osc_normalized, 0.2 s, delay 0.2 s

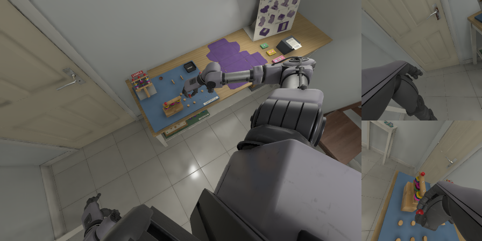R 350 -430 976, -1 0 -100, 82 58 0, 10, tips 15 33 124, 21 58 125, 5 59 125, -12 43 56, -28 40 51. L 390 290 1015, 0 0 -100, -100 0 0, 96, tips 15 12 123, 26 -105 124, 5 -106 125, -16 -106 122, -40 -102 103. Base. Camera 187 -45 1710, 16 -27 -95, -86 -51 0

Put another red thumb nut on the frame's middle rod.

[0.181, 0.171, 0.077, -0.005, -0.016, -0.147, 1.00, -0.004, -0.025, 0.006, 0.000, 0.007, 0.001, 0.000, 0.008, 0.005, 0.000, 0.000, 0.000, 0.000, 0.000, 0.000, 0.000, 0.000, 0.000, 0.000, 0.000, 0.000, -1.00, 0.000, 0.000, 0.000, 0.000, 0.000, 0.000, 0.000, 0.000, 0.000, 0.000, 0.000, 0.000, 0.000, 0.000, 0.000, 0.000, 0.000, 0.000]
